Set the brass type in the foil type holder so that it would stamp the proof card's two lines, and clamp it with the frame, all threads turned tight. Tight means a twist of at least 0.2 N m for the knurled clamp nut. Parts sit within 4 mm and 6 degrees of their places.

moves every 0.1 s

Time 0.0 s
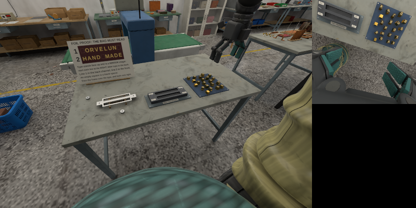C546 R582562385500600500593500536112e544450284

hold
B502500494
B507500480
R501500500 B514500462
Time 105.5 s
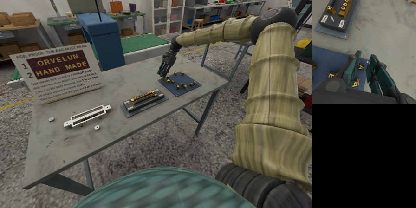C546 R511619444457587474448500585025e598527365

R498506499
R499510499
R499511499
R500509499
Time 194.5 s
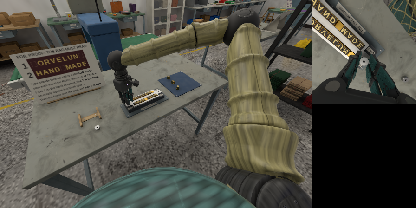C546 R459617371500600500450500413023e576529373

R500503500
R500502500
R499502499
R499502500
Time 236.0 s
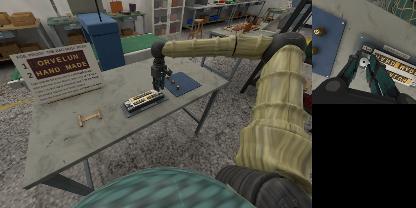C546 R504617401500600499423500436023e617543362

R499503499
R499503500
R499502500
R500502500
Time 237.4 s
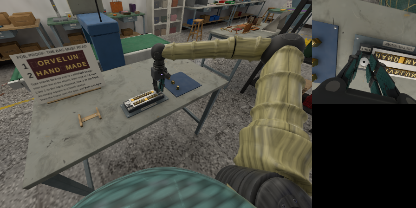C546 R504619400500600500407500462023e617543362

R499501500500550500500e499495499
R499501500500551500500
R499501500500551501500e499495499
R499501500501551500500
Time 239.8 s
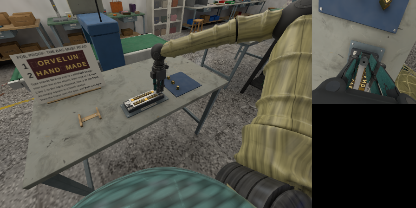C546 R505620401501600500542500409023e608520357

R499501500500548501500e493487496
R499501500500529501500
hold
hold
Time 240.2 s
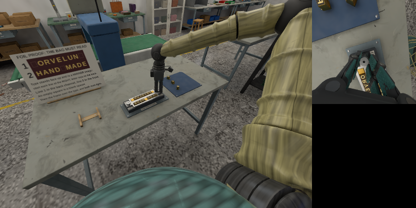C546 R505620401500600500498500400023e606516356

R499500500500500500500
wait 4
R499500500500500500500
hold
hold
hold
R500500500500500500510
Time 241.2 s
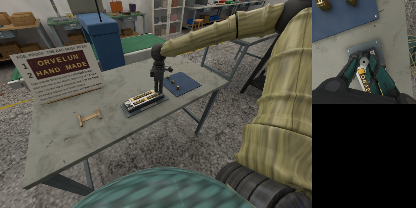C546 R505620401500600500497500400023e606516356

R500500500500500500509
hold
hold
R499499499500493500500
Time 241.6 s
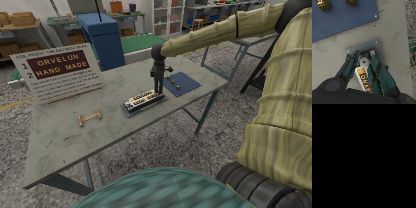C546 R505620401500600499498499400032e606516356

R499500500500474500500e504508502
R499501500500458500500
R500501500500451500500e508515504
R499499500500449500500e508516505
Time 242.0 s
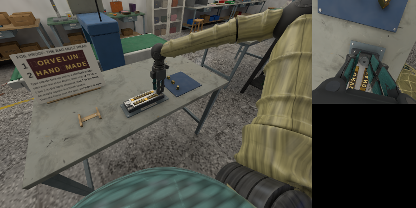C546 R504620400500600499557499418032e608520357

R500500500500448500500
R500500500500447500500e506513503
R500499499500447500500e507514503
R500499499501447500500e505513503
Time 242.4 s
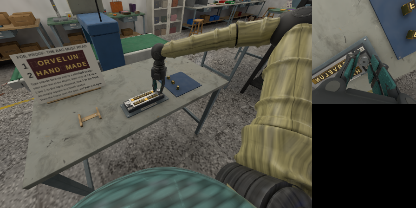C546 R504620401500600500599500483032e611526358

R500500500501448499500
R499500500500448499500e504511503
R499500500500447500500
R500501500500447500500e505512502
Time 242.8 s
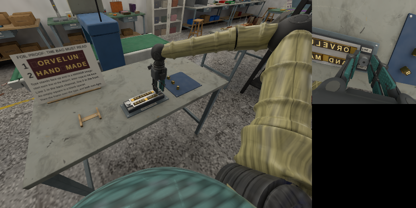C546 R504620401500600500581500558032e613531359

R500500499500447500500
R499500499500448499500e503510502
R499499500500448499500
R500500500500449500500e503509502
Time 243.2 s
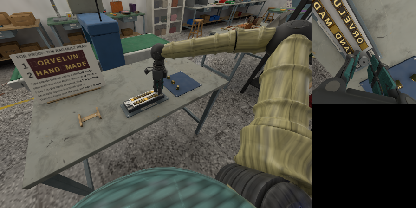C546 R504619401500600500516500599032e614534360

R500500500500449500500
R500500499500449500500e504509501
R499500499500450500500
R499500500500450500500e502509502
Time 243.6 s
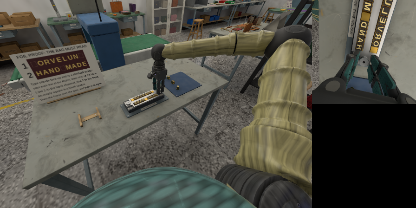C546 R504620400500600500444500583032e616538361

R500499500500450500500
R500500500500450499500e503507501
R500500499500450499500
R500500500500450500500e502508501
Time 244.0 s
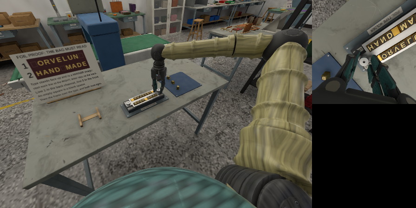C546 R504620400500600500402500522032e616541361

R499499500500449500500
R499500499500449500500e502507501
R499500499500450500500
R500500500500455500500e502507501
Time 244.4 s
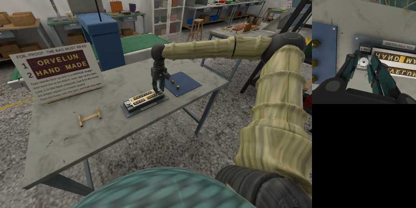C546 R504619400500600500414500449032e617543362

R500499500500473500500
R500500500500491500500
hold
R499499499
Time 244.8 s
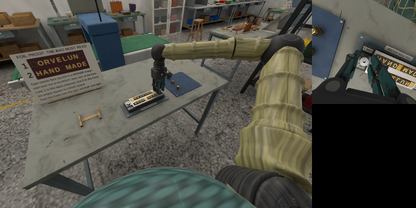C546 R504620401500600500423500436032e617545362

hold
hold
hold
R500499499500500500468
hold
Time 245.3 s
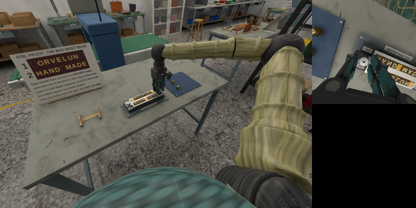C546 R504619400500600500423500436025e617545362

R500499499
hold
hold
R500499499500513500500
R500499499500533500500e498497500
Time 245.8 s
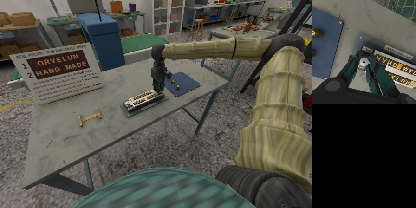C546 R505619400500600500418500442023e617544362

R499499499500546500500
R499500499500550500500e499494499
R500500499500551500500
R500500499500551500500e499495499
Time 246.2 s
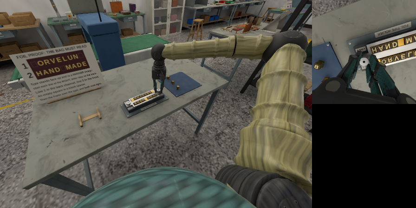C546 R505619400500600500401500511023e617541361

R500500499500550500500
R500500499500550500500e499494499
R499500499500550500500
R500500499500550501500e499494498
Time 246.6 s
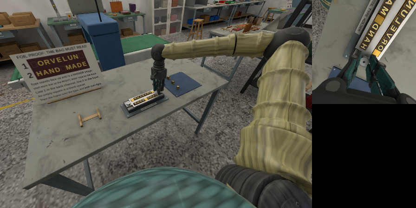C546 R504620400500600500435500576023e616539361

R500500499500551501500
R500500499500551500500e498494499
R499500499500550500500
R499500499500551500500e498493499
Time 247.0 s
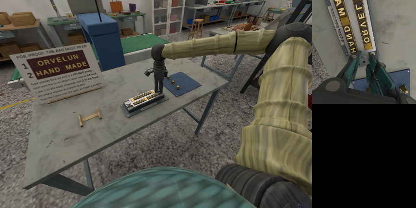C546 R504620400500600500505500600023e615535360

R500500499500552500500
R500500499500552500500e498492498
R500500499500552500500
R500500499500553500500e497492498
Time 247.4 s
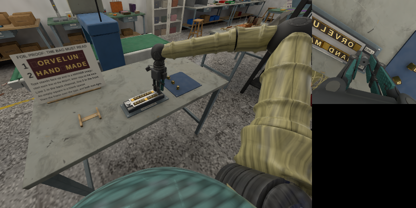C546 R505620400500600500574500567023e614532359

R499500499500553500500
R499500499500553500500e497490498
R499500499500553500500
R500500499500552501500e497490497
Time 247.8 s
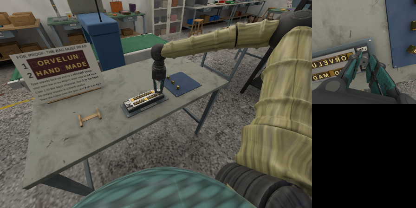C546 R504620400501600500600499494023e612527359

R500500499500553501500e497490497
R500500499500553500500e495489497
R499500499500553500500
R499500499500553500500e494488497
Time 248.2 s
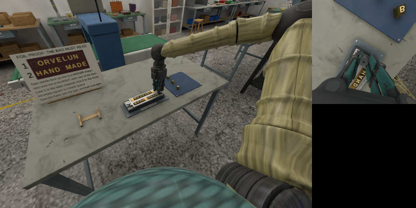C546 R504620400500600500565500424023e609521357

R499500499500552500500
R499500499500552501500e494486496
R499500499500537500500
R499500499500516500500
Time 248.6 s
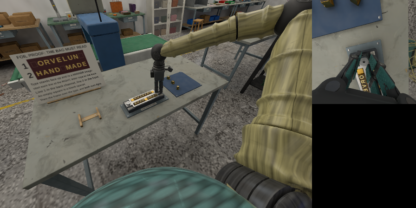C546 R505620400500600500501500400023e606516356

hold
hold
R500500500500500500500
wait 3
R499500500500500500510
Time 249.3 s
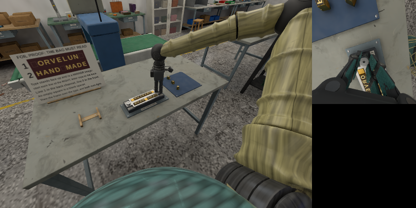C546 R505620400500600499497499400023e606516356

R499500500500500500509
hold
hold
R500499499500496500500
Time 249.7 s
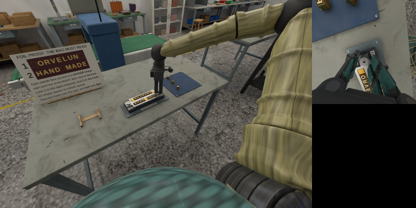C546 R504620401500600499497499400032e606516356

R500499499500479500500
R499499499500461500500e507512503
R499499499500452500500
R500500500500449500500e508515504
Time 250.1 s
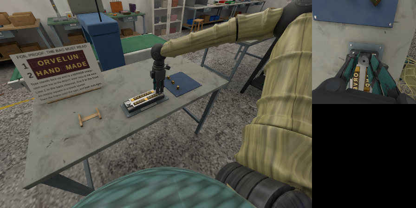C546 R504619400500600499545499411032e608519357

R500500500500447500500
R500500500500447500500e507514503
R500499499500448500500e507514503
R500500500500447500500e506513503
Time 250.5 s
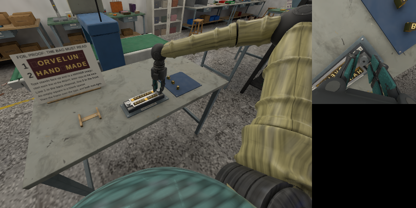C546 R505619400500600500595500469032e611526358

R499500500500447500500e504512503
R499500500500448500500
R500500499501447500500e504511502
R500499499501447500500
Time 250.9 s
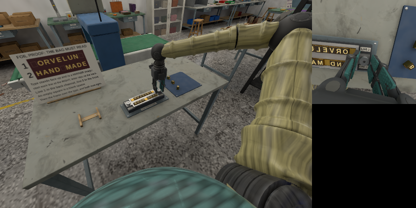C546 R504619400500600500589500546032e613530359

R500500500500448499500e503511503
R499500500500448499500
R500500500500447500500e503510502
R500499500500448500500
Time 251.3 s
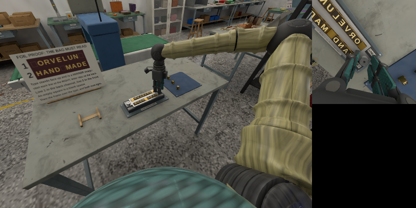C546 R504619400500600500529500596032e615534360

R500500499500449500500e503509502
R499500499500450500500
R499500500500450500500e502509502
R499500500500450500500
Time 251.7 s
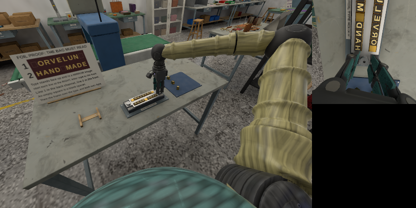C546 R504620400500600500455500589032e616538361

R500500500500450500500e502508501
R500499499500450500500
R500500499501450500500e502508501
R500500500501450500500
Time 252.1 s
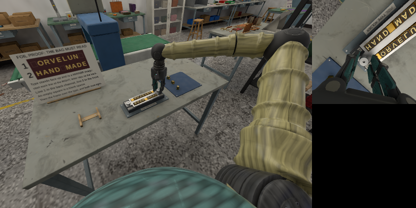C546 R504619400500600500406500534032e617541361

R500500500500450499500e501507502
R499499500500449499500
R499500499500449500500e502507501
R499499499500452500500
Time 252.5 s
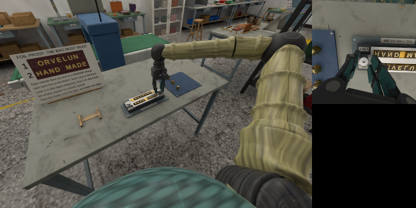C546 R504619400500600500408500460032e617543362

R500500500500469500500
R500500500500488500500
hold
hold
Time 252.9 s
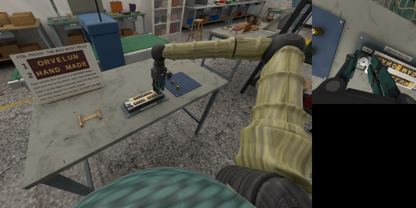C546 R505619400500600500423500436032e617544362

hold
R499500500
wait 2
R500501500500500500468
hold
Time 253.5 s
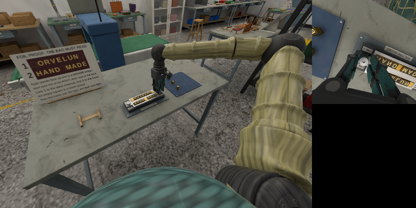C546 R505620400500600500423500436024e617544362

hold
hold
R499500500500510500500e500503501
R499500500500530500500
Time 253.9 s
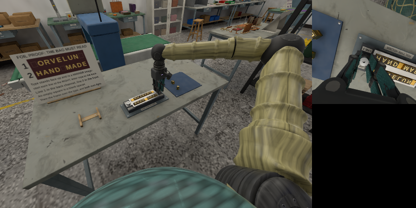C546 R504620400500600500416500446023e617545362

R499500500500544500500
R499500500500549500500e499495499
R500500500500550500500
R500500500500551500500e499495499
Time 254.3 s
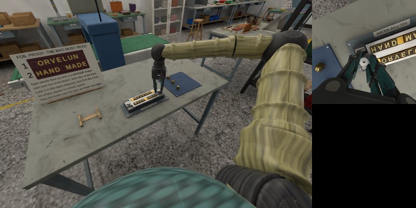C546 R504620400500600500401500516023e617542361

R500500500500551500500
R499500500500550500500e499494499
R499500500500550500500
R500500500500550500500e499494499
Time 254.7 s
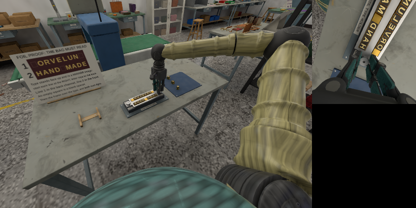C546 R504620400500600499439500580023e616539361

R500500500500551500500
R500500500500551500500e497493499
R500500500500550500500
R500500499500550500500e498493498
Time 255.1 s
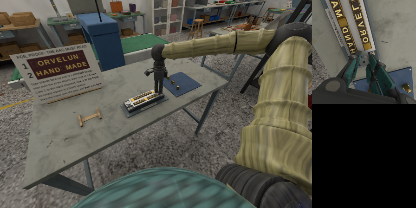C546 R505620400500600500511500599023e615536360

R500500499500551500500
R499500499500553500500e497493499
R499500499500553500500
R499500499500553500500e497491498
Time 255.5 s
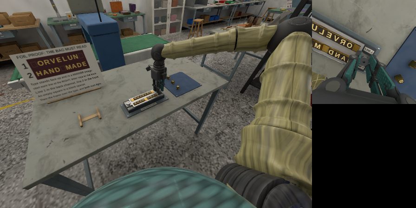C546 R504620400500600500578500562023e614532360

R500500499500553500500
R500500499500553500500e496490498
R499500499500552500500e498491498
R499500499500552500500
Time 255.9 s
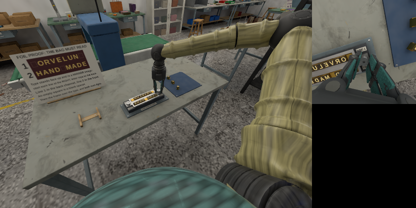C546 R504620400500600500599500488023e612528359

R499500499500553500500e495489498
R499500499500553500500
R499500499500552500500e495489497
R499500499500552500500
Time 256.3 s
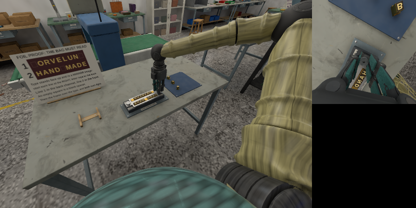C546 R505620400500600500561499421023e609522358

R499500499500553500500e494488497
R499500499500553500500
R499500499500541500500e494489497
R499500500500520500500
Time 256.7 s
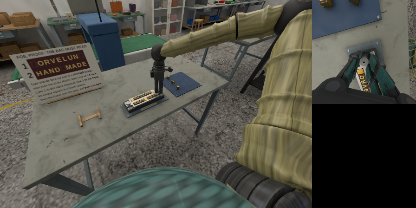C546 R505620400500600499499499400023e607517356

hold
hold
R499500500501500500510
R499500500501500500508
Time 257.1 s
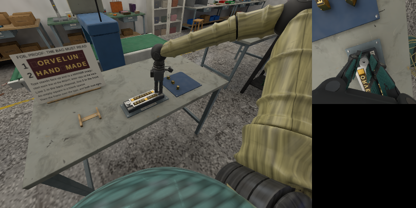C546 R504620400500600500498500400031e606516356

hold
hold
R500499499500496500500
R500499499500478500500e505507502
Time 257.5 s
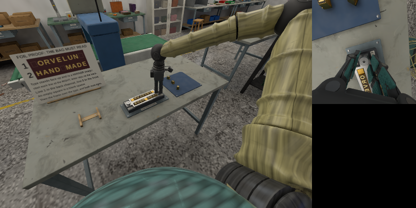C546 R504620400500600500504500400031e607517356

R500500500500458500500
R500500500500449500500e508515504
R500500500500448499500e507516504
R499499500500447499500
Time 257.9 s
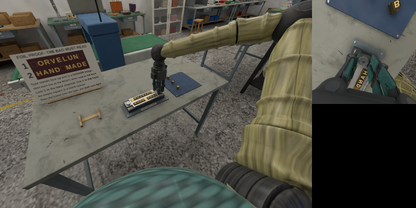C546 R504620400500600500572500430031e610522357

R499499500500447500500e506513503
R500499499500447500500e507515503
R500500499500447500500
R500500500500448499500e504511503
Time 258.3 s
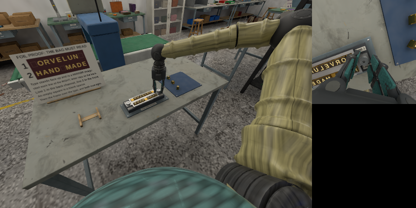C546 R504620400500600500600500503031e612527358

R499499500500448499500
R500501500500447500500e504512503
R500500500500447500500
R500500499500447500500e503511502
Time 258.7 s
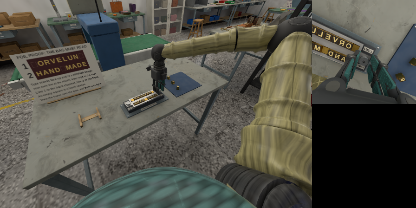C546 R504620400500600500568500573031e614532359

R499500499500448499500
R499500500500448499500e504510502
R499499500500448500500
R500500500500449500500e502509502
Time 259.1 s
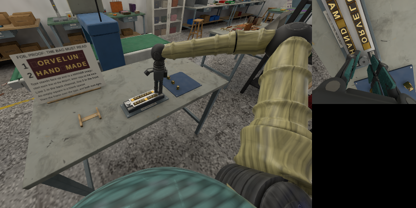C546 R504620400500600500497500600031e615536360

R500500499500450500500
R500500499500450500500e503508501
R499499500500450500500
R500500500500450500500e503508501
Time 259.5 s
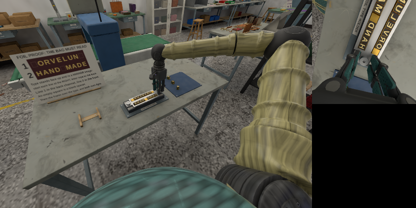C546 R504620400500600500429500571031e616539361

R500500500500450500500
R500500500500450499500e502508502
R499499500500449499500
R499500499500449500500e502507501
